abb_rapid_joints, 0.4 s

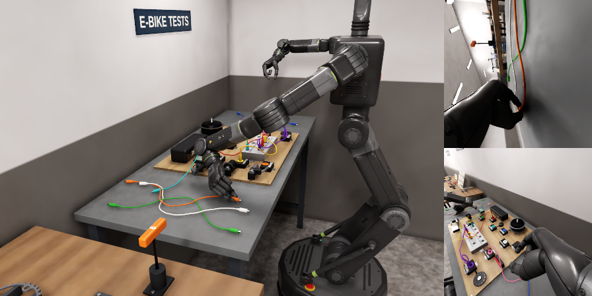R joints 98 77 -101 78 140 -71 -27, 432 -393 1113, -30 49 -82, 86 51 0, 11, tips 15 29 124, 15 65 125, 6 43 74, -10 40 66, -22 39 60. L joints 55 41 -85 50 50 -113 88, 340 495 832, -78 0 -63, 3 -100 -3, 0, tips 10 -37 123, 16 -57 125, 7 -45 63, -10 -43 56, -22 -41 51. Torso joints 388. Base. Camera -37 1491 1421, 36 -86 -35, -93 -37 -2
T_ROB_R: MoveAbsJ [98.1,77.1,-101.0,78.3,139.8,-71.0,-27.0], vmax, fine, tool0;
T_ROB_R: g_MoveTo 10.7;
T_ROB_R: Set_thumb [15.4,28.6,124.4];
T_ROB_R: Set_index [15.3,65.3,125.1];
T_ROB_R: Set_middle [6.3,43.3,73.9];
T_ROB_R: Set_ring [-10.3,40.1,65.8];
T_ROB_R: Set_little [-21.8,39.2,59.6];
T_ROB_L: MoveAbsJ [55.2,40.6,-85.2,50.1,50.3,-112.6,87.5], vmax, fine, tool0;
T_ROB_L: g_MoveTo 0.0;
T_ROB_L: Set_thumb [10.1,-37.2,123.4];
T_ROB_L: Set_index [15.9,-57.2,125.0];
T_ROB_L: Set_middle [6.6,-44.7,62.6];
T_ROB_L: Set_ring [-9.9,-42.5,55.8];
T_ROB_L: Set_little [-22.0,-41.4,51.0];
Set_torso [388.3];
Set_base [0.0,0.0,0.0];

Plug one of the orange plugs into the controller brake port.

T_ROB_R: MoveAbsJ [98.1,77.1,-101.0,78.3,139.8,-71.1,-27.1], vmax, fine, tool0;
T_ROB_R: g_MoveTo 10.2;
T_ROB_R: Set_thumb [15.3,29.0,124.4];
T_ROB_R: Set_index [15.2,65.0,125.0];
T_ROB_R: Set_middle [6.2,43.4,74.2];
T_ROB_R: Set_ring [-10.3,40.0,65.8];
T_ROB_R: Set_little [-21.5,39.2,59.6];
T_ROB_L: MoveAbsJ [56.9,44.8,-85.1,58.5,50.9,-115.4,89.4], vmax, fine, tool0;
T_ROB_L: Set_thumb [17.6,-64.7,111.4];
T_ROB_L: Set_index [21.1,-29.8,111.0];
T_ROB_L: Set_middle [6.5,-44.3,62.9];
T_ROB_L: Set_ring [-10.0,-42.7,55.4];
T_ROB_L: Set_little [-21.6,-41.4,51.1];
Set_base [0.1,0.2,0.0];
